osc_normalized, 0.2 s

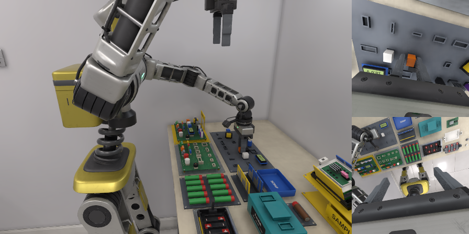R 339 -37 497, 0 0 -100, 0 -100 0, 110. L 504 201 24, 1 0 -100, -4 100 0, 27. Base. Camera 197 -693 523, 2 94 -35, 100 -3 -3

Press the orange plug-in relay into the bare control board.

[0.000, 0.000, 0.000, 0.000, 0.000, 0.000, -1.00, 0.000, 0.000, 0.000, 0.000, 0.000, 0.000, 1.00, 0.000, 0.000, 0.000]
